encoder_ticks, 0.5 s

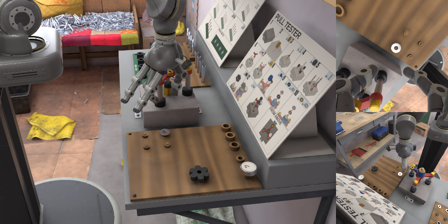R joints -18 33 -51 122 25 53 83, 461 -179 144, -1 4 -100, -92 -40 0, 51, tips 0 -41 176, 30 123 159, 0 33 178, -30 125 157. Torso joints 777. Camera 220 -1124 716, 22 81 -55, 97 -26 0
1847,2419,1463,3436,2337,2649,2991,51,0,-41,176,30,123,159,0,33,178,-30,125,157,777

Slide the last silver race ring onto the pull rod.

1888,2473,1494,3442,2413,2584,2985,47,0,-38,175,30,125,157,0,33,178,-30,125,157,777
